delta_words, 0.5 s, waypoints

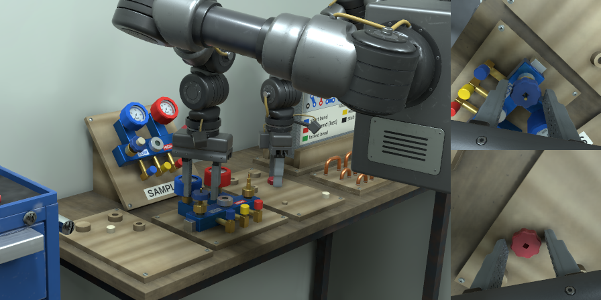R 144 582 1697, 0 100 0, 11 0 -99, 47. L -27 518 1409, 0 100 0, -96 0 26, 45. Base. Camera 595, 1 29 96, 100 -4 0

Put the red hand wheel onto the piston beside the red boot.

R left 1 up 4 close 23 L up 4 tipaway 0 B500500500
